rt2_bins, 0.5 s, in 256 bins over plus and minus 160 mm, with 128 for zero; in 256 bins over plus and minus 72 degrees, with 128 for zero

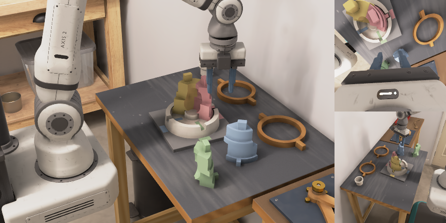R 465 -103 178, 0 0 -100, 90 -44 0, 44. Camera -164 -1023 832, 38 74 -55, 89 -46 -1

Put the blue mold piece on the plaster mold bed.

0 136 66 109 128 128 109 152
